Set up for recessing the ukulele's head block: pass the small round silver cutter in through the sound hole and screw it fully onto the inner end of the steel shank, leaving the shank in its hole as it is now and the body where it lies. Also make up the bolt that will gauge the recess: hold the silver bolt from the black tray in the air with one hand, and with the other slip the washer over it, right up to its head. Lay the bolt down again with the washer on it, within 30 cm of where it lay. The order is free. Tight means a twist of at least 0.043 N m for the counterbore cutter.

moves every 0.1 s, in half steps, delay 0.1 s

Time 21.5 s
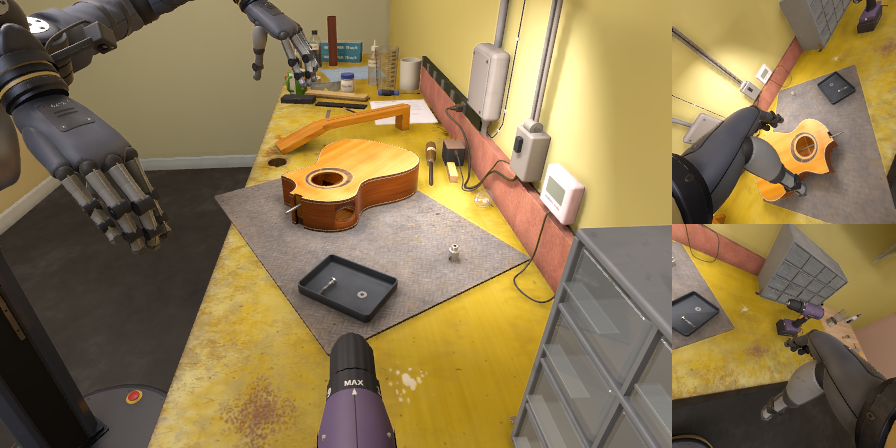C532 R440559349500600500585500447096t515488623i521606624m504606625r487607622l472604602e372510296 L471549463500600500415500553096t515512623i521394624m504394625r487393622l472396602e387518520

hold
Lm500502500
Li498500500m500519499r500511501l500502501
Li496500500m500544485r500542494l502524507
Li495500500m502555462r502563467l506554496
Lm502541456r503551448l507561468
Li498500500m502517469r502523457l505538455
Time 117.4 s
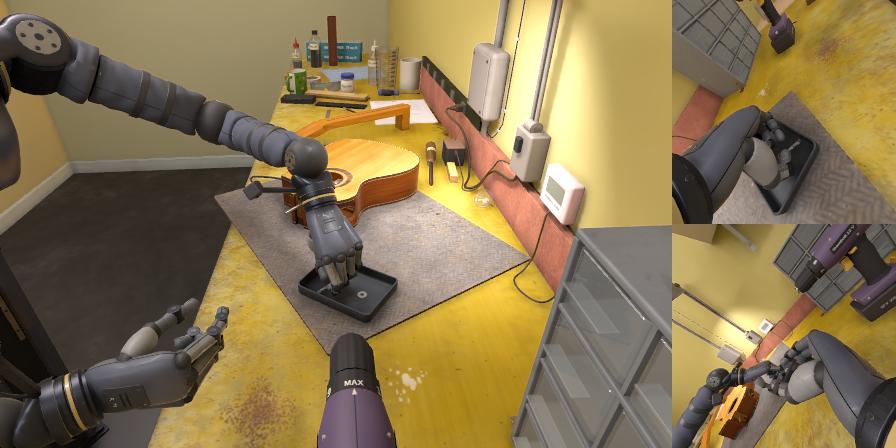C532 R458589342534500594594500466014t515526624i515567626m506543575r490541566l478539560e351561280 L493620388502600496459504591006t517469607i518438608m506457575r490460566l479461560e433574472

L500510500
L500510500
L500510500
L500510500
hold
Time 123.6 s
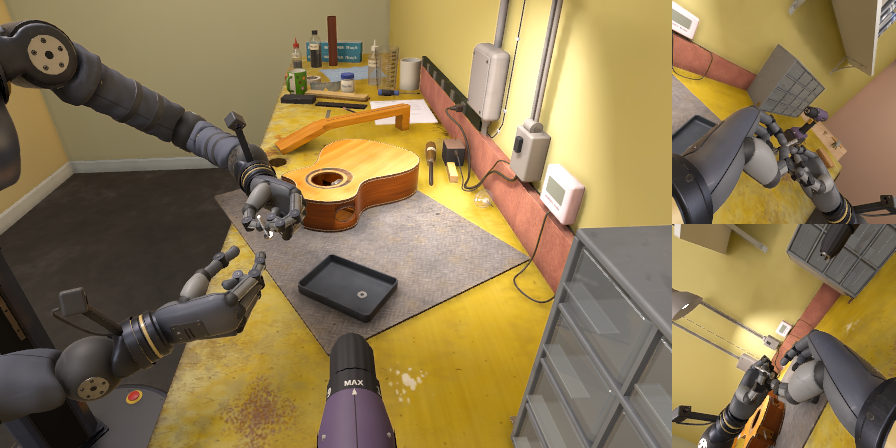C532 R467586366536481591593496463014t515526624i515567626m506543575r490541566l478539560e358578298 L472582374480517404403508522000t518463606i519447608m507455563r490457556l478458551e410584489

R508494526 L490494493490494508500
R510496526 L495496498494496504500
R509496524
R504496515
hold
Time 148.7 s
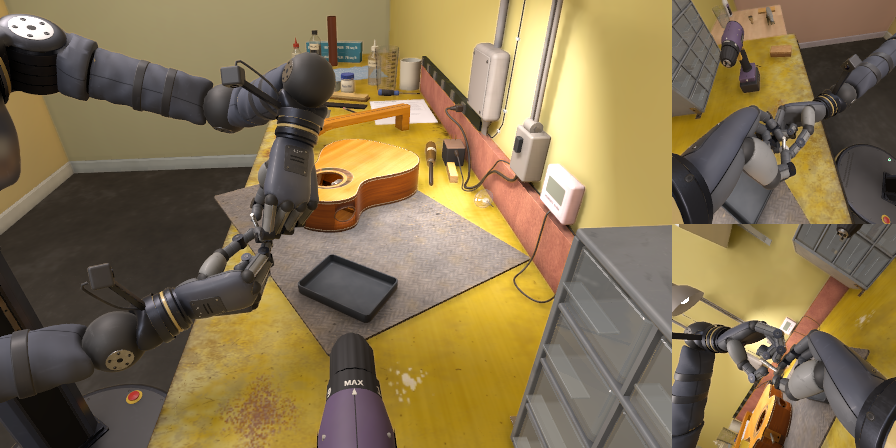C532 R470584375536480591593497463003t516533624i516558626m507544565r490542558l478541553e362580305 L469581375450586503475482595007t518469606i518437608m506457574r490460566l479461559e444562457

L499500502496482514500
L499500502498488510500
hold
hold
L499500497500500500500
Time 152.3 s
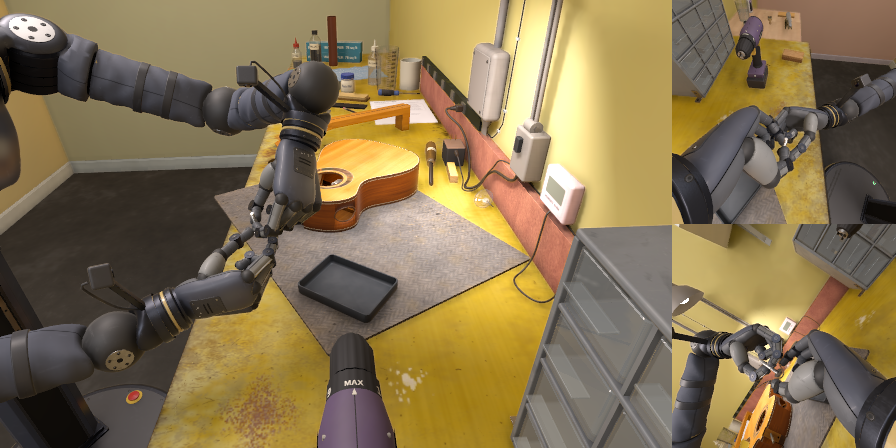C532 R470584374536480591593497463012t515527624i515566625m507542571r491539564l479539558e362580305 L469581375440580493464482591000t517463606i519447608m507455563r490458556l478458551e443564459

Rm500501502
Rr500501501
R496502489t500497500i500503500r500501501 L502498510
R489506471 L509494528
R479506453 L519496537502498496500
R473504444 L524502535505496489500
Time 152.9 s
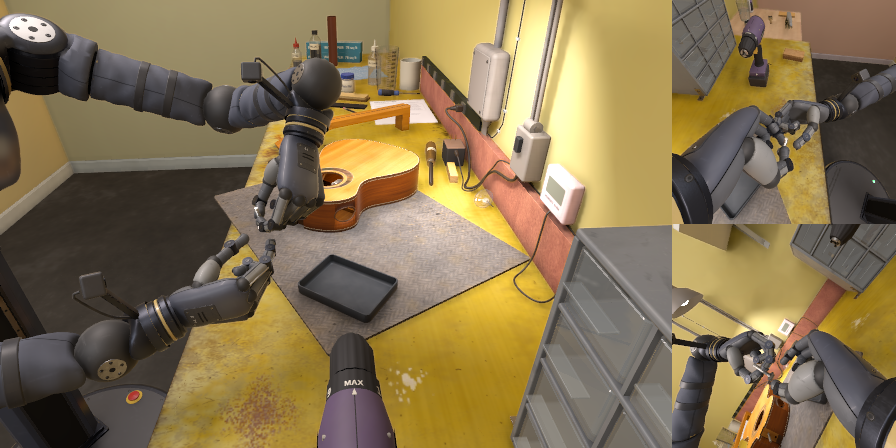C532 R468585370536480591593497463016t515525624i515569625m507543574r491540566l478539560e361580303 L470581379441580493464481591000t517463606i519447608m507455563r490458556l478458551e442564461

R461500434 L527510528508494482500
R450490425 L529520518511492474500
R445486423 L531526509514490469500
R448484426 L530530507515490467500
R455486438 L530530507514490469500
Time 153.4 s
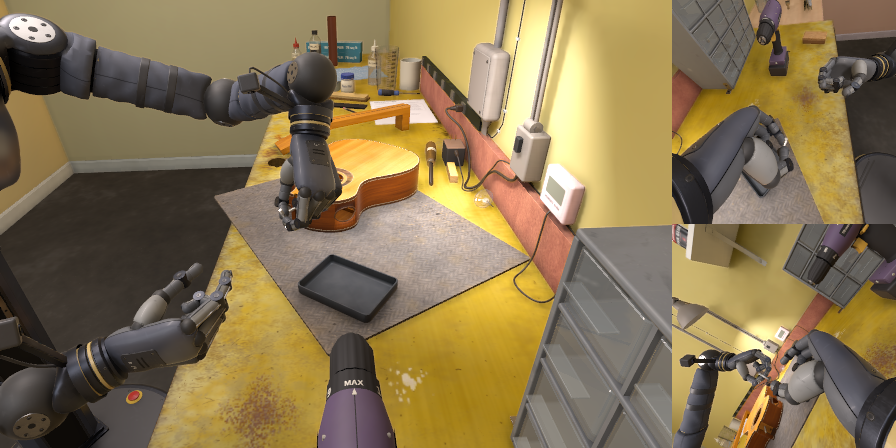C532 R456583351536480591593497462017t515524624i515569626m507543574r491540566l478539560e349575288 L479586384460592497453482587000t517463606i519447608m507455563r490458556l478458551e442562466

R469490457 L532532508516488470500
R482496477 L533532508515488467500
R493498490 L532532508515490467500
L532532508515490467500
L531534505515488467500
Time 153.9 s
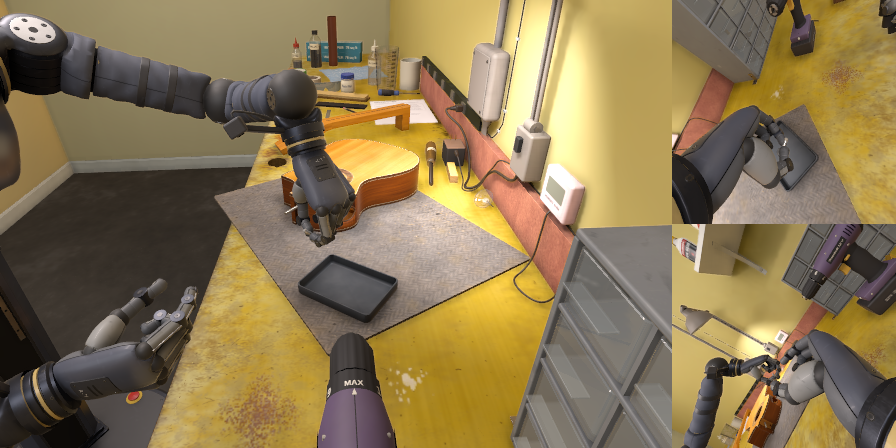C532 R450581343536480591593497463017t515524624i515569626m507543574r491540566l478539560e341570280 L490596387492599509439487578000t517463606i519447608m507455563r490458556l478458551e440562469

L531534505514488469500
L531532505514490469500
L530534507517490468500
L526536505517490468500
L521540503518492469500
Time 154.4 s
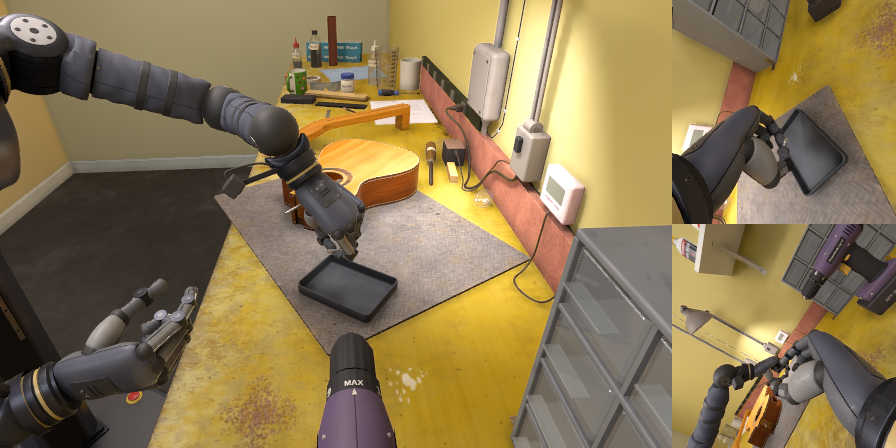C532 R450581343536480591593497463017t515524624i515569626m507543574r491540566l478539560e341570280 L499604389517596523429496571000t517463606i519447608m507455563r490458556l478458551e439565468

L515544500522496470500
L509544500523498473500
L503544499524498476500
L500538500522500481500
L498528499515500487500
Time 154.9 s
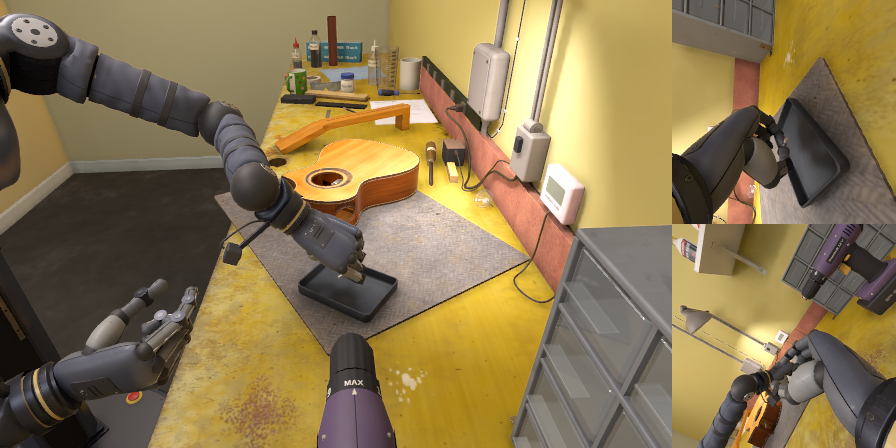C532 R450581343536480591593497463017t515524624i515569626m507543574r491540566l478539560e341570280 L502616390538582542427500568000t517463606i519447608m507455563r490458556l478458551e438571462

L498514499509500491500
hold
L499500502
hold
hold
L500500500
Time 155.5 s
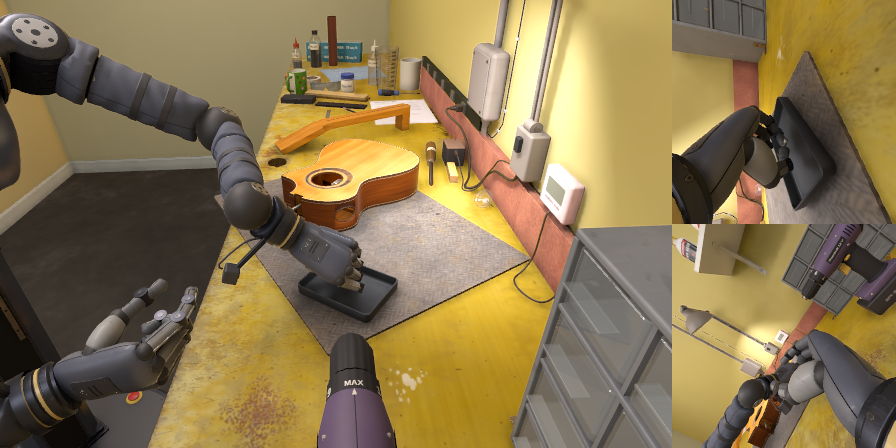C532 R450582343536480591593497463017t515524624i515569626m507543574r491540566l478539560e341570280 L502618390543578546427500568000t517463606i519447608m507455563r490458556l478458551e437574460

hold
L500504500503500499500
L500508500503500497500
L501510498504500495500
L499510497504500495500
L499510497503500497500
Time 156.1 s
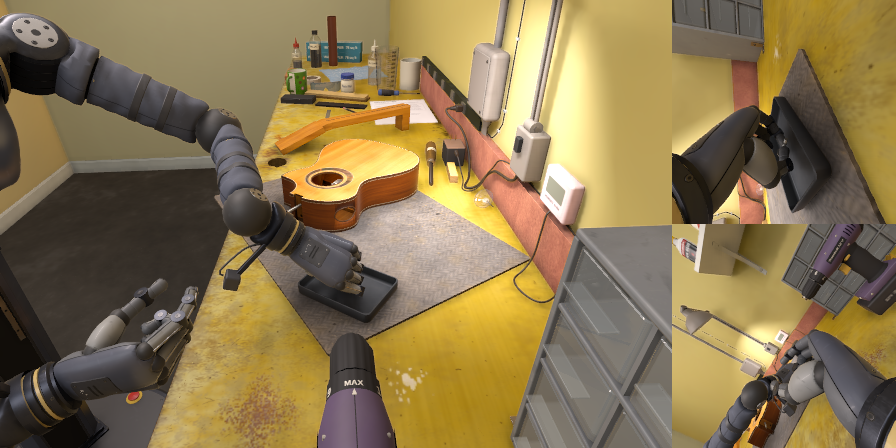C532 R450581343536480591593497463017t515524624i515569626m507543574r491540566l478539560e341570280 L503620390545575548427500568000t517463606i519447608m507455563r490458556l478458551e437574459

L498506499503500499500
L498502499e503496499
Le504494500
hold
hold
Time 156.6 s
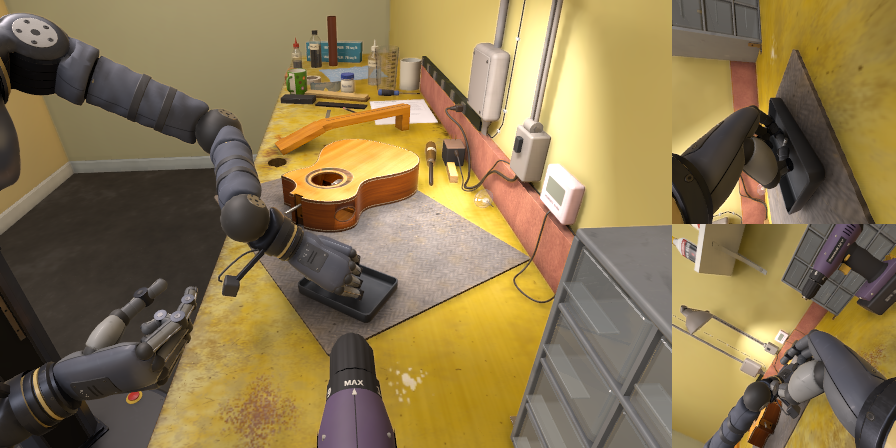C532 R450581343536480591593497463017t515524624i515569626m507543574r491540566l478539560e341570280 L502621390545574549427500568000t517463606i519447608m507455563r490458556l478458551e437574458

hold
Lt500498499i500503498
Lt500499500i500501500
Lt500502500i500498500
Lt500503500i500497500
Lt500504500i499496500
Lt500507501i499490500m500501503r500501502l500501501
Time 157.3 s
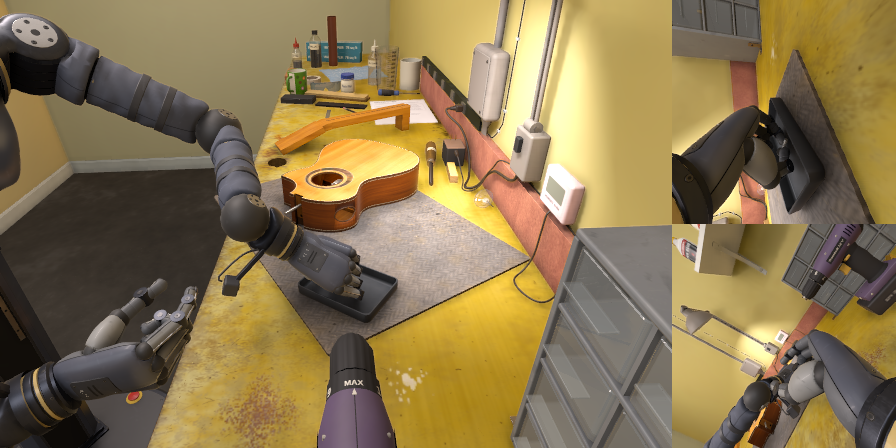C532 R450581343536480591593497463017t515524624i515569626m507543574r491540566l478539560e341570280 L502621390545574549427500568000t517465606i519445608m507455563r490458556l478458551e437574458

Lt500504500i498489500m500501506r500502506l501502505
Li499491500r500501505l500501504
L498500499i500498500m500500506r500501503l501502504
Li500501500m500500506r500500502l501501504
Li500502500r500500502l501501504
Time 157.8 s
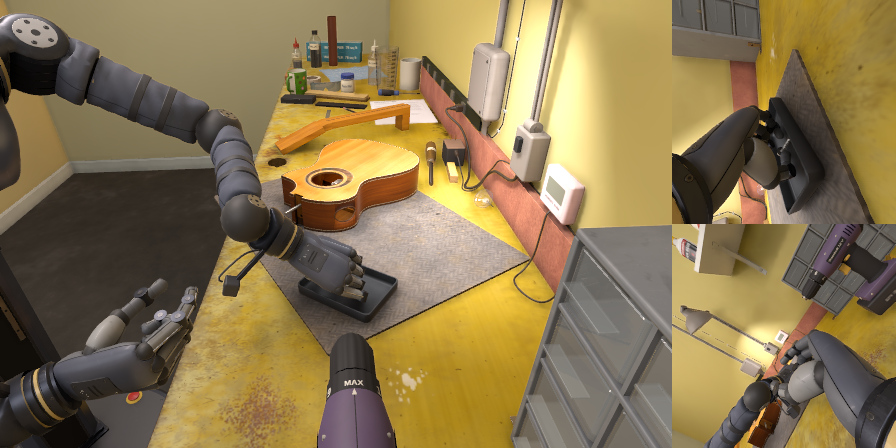C532 R450581343536480591593497463017t515524624i515569626m507543574r491540566l478539560e341570280 L502621390545574549427500568011t517471606i517434608m507456569r490459561l478460555e437574458

Lr500500502
Lm500500501r500500502
Lr500500502l500500501
Lr500500502
Lr500500502
L500490500t499505501i499495500
L500472500
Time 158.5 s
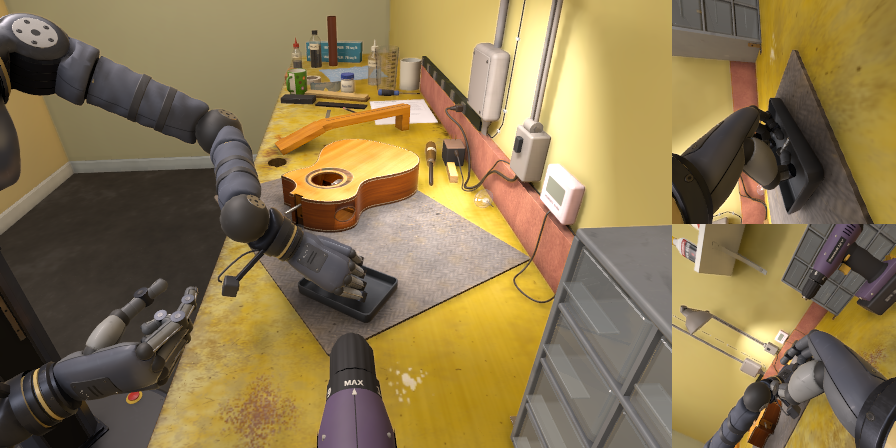C532 R450581343536480591593497463017t515524624i515569626m507543574r491540566l478539560e341570280 L502621389545574549427500568010t517470606i518435608m507456574r490460565l478461559e437575458

L497454503497500501500t500504500
L488446508497500503500i500499500
L474442519492500507500
L460436530488500512500
L451434535485500515500
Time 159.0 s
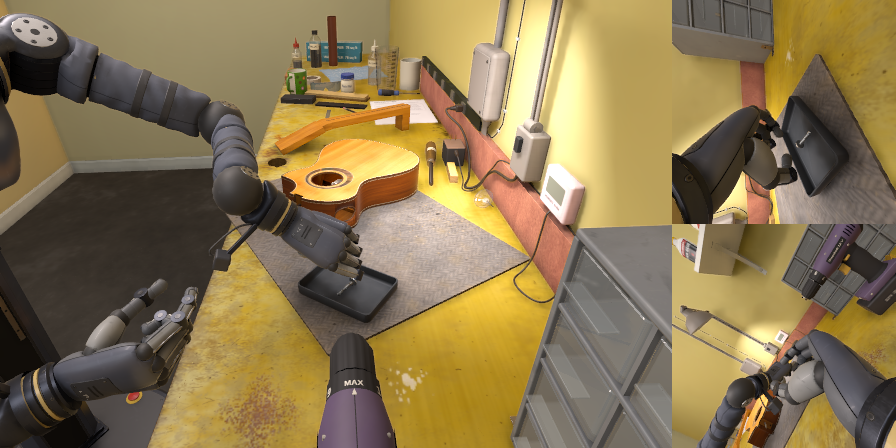C532 R450582343536479591593497463017t515524624i515569626m507543574r491540566l478539560e341570280 L499609391543577546427500568017t517475606i517431608m507456574r490459566l478461559e438570463

L449438534484500517500
L456448529485500515500
L469462521489498510500
L482478511495498506500e500478520
L494492504e501490507
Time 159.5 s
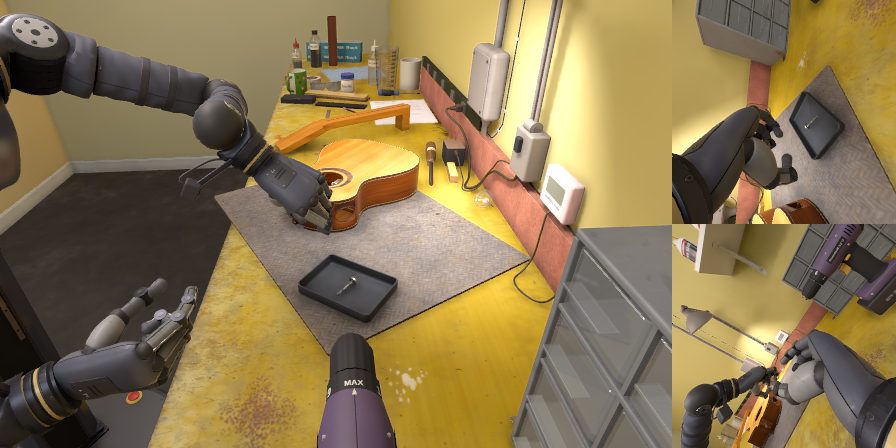C532 R450581343536480591593496463017t515524624i515569626m507543574r491540566l478539560e341570280 L487595399533588535427501568017t517475606i517431608m507456574r490459566l478461559e436563477

Le501500498
hold
hold
hold
hold
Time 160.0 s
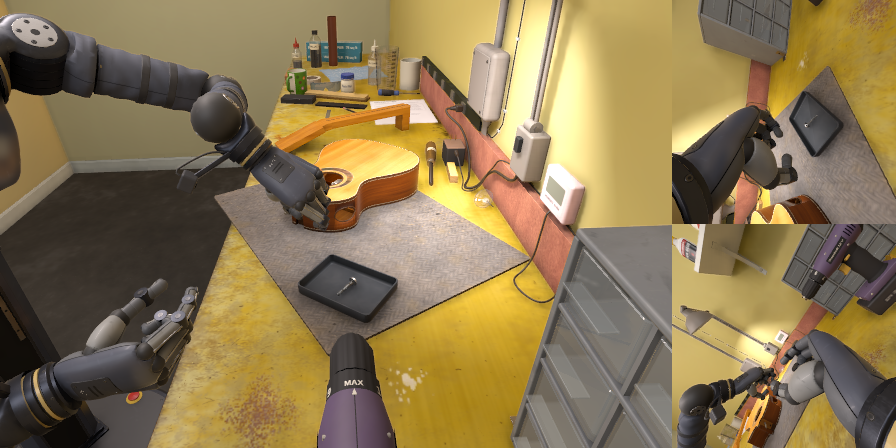C532 R450581343536480591593497463017t515524624i515569626m507543574r491540566l478539560e341570280 L487594400532588535427500568017t517475606i517431608m507456574r490459566l478461559e437562477

hold
hold
hold
hold
hold
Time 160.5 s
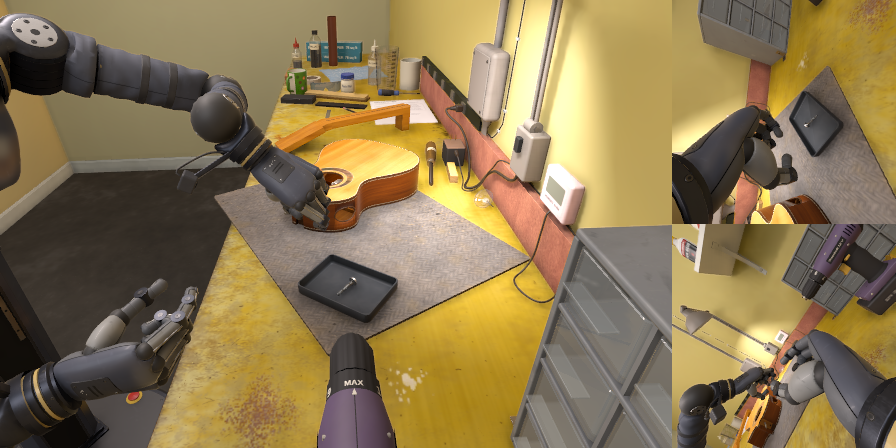C532 R450582343536480591593497463017t515524624i515569626m507543574r491540566l478539560e341570280 L487594400532588535427500568017t517475606i517431608m507456574r490459566l478461559e437562477

done
